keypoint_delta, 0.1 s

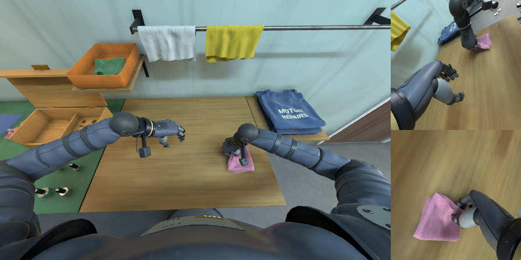R 201 616 282, 51 86 3, -84 49 23, 0, tips 15 42 122, 21 57 125, 4 56 124, -13 53 122, -27 55 109. L -89 481 280, 9 99 5, -87 10 -48, 44, tips 15 -17 124, 21 -76 125, 4 -76 125, -12 -77 121, -27 -79 109. Base. Head -3 54. Camera 1454, 0 81 58, 100 0 0

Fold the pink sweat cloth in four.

R496506498500500500500500496t501511495i500494497m500498499r500500500l500500500 L500500500496500498504500502t500500500i501500500m500500500r500500500l500500500 B500500500 E500500
